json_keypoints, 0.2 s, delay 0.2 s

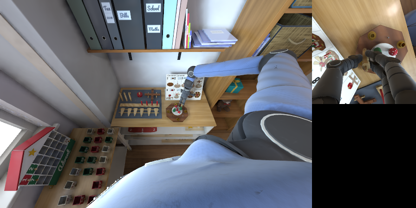R 626 -558 122, -1 -1 -100, -57 82 0, 4, tips 0 -14 176, 15 12 178, -15 12 178. Base. Head -23 53. Camera 124 -40 979, 55 -23 -80, -39 -92 0
{"arm": {"points": [627.7, -556.9, 242.1, 633.2, -567.7, 122.1, 619.6, -547.9, 122.1], "thumb": [0.0, -14.3, 176.5], "index": [15.2, 11.9, 177.6], "middle": [-15.2, 12.4, 178.0]}, "base": [0.0, 0.0, 0.000], "head": [-0.403, 0.926]}

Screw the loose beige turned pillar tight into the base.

{"arm": {"points": [625.2, -557.7, 242.3, 621.5, -567.8, 122.4, 625.5, -548.2, 122.3], "thumb": [0.0, -5.3, 172.6], "index": [15.2, 6.8, 175.3], "middle": [-15.2, 5.4, 175.6]}, "base": [0.0, 0.1, 0.000], "head": [-0.401, 0.925]}
